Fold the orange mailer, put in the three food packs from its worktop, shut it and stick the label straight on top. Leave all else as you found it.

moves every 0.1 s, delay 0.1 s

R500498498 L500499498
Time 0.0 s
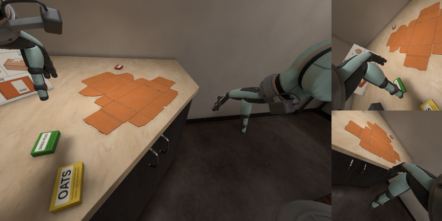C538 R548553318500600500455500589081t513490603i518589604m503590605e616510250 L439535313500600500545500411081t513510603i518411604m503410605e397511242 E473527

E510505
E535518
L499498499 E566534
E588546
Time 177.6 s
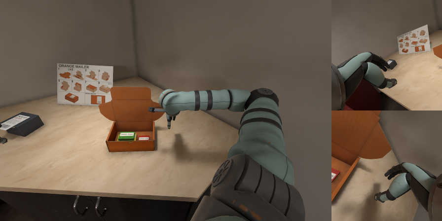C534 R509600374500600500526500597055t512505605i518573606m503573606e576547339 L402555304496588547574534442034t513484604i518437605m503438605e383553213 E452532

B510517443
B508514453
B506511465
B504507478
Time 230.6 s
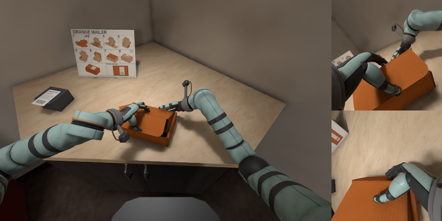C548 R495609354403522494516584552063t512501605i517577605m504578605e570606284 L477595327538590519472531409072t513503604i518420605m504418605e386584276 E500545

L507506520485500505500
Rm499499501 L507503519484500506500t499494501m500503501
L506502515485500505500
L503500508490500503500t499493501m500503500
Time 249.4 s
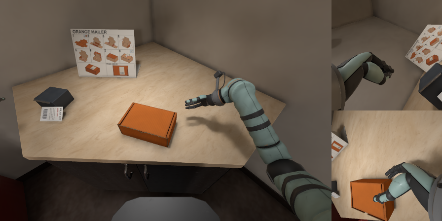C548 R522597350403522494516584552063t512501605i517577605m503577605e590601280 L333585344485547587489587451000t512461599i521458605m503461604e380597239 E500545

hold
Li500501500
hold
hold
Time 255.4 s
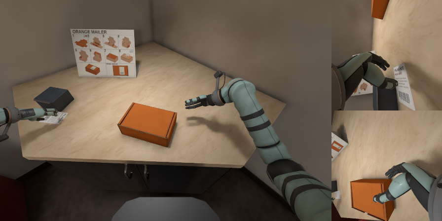C548 R522597350403522494516584552063t512501605i517577605m503577605e590602280 L357617349479584551412507453042t513488604i518434606m503434605e373582252 E500545

hold
Li500499500
Lt513496501i501492500m500496501
Lt534476494i502472495m500485501
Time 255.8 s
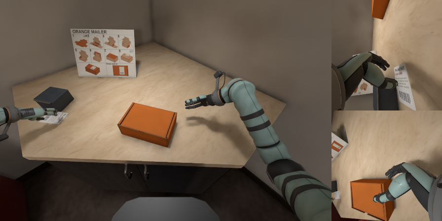C548 R522597350403522494516584552063t512501605i517577605m503577605e590601280 L357617349479584551412507453042t513488604i518433606m503434605e373582252 E500545

Lt543457481i503458485m500457494
Lt530444467i503463482m500451487
Lt504446462i503475483m501461483
Lt488463473i502487489
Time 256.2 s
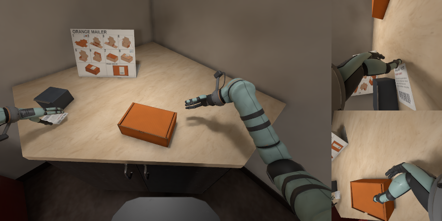C548 R522597350403522494516584552063t512501605i517577605m503577605e590601280 L357617349479584551412507453040t562440582i521390591m503387599e373582252 E500545

Lt488482487i501494494m500491492
Lt494494496i500497496m500494494
L500498498500499500500t496498500
L495501495497493499500t497498500
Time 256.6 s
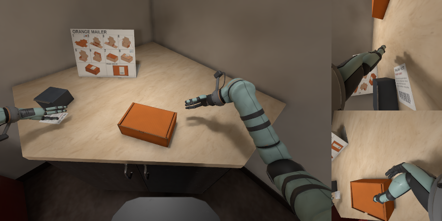C548 R522597350403522494516584552063t512501605i517577605m503577605e590601280 L357617349479584551412507453024t550414562i522381583m504373588e373582252 E500545

L490504491495487499500t497499501
L488505490494485499500t499499500
L488505490494484499500t501500500
L488505490493484499500
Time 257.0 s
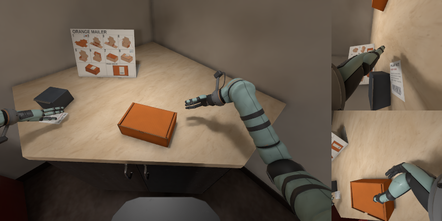C548 R522597350403522494516584552063t512501605i517577605m503577605e590601280 L352620346473587541421505439024t547413563i522380581m504372586e372581249 E500545

L487506490493484499500
L487505490494483499500
L488505490494483499500t499500500
L488505490493484499500
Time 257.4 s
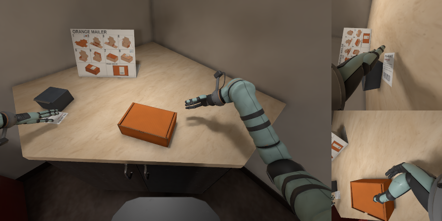C548 R522597350403522494516584552063t512501605i517577605m503577605e590601280 L346623341467591524439499421025t549413562i522380581m504371586e370577246 E500545

L488506491494485499500t498499500
L492510494496490499500
L497513496498496500500t499500500
L500510497t499500500
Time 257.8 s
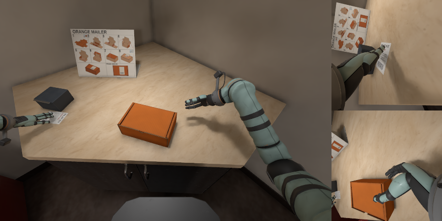C548 R522597350403522494516584552063t512501605i517577605m503577605e590602280 L341627338465593509457493410024t547413562i522380581m504371586e369576246 E500545

L502505497500500500500
L504502494
L505499491
L505498489
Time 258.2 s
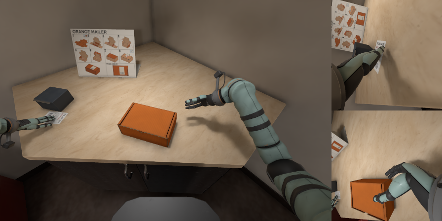C548 R522597350403522494516584552063t512501605i517577605m503577605e590601280 L341631336465593508458492410025t546413562i522380581m504371586e369577244 E500545

L506498489
L504498493
hold
hold
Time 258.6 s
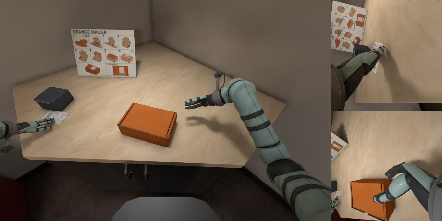C548 R522597350403522494516584552063t512501605i517577605m503577605e590602280 L343631333465593508458492410025t546413562i522380581m504371586e368576241 E500545

L501500499
L502501498
L503500496
L503499494
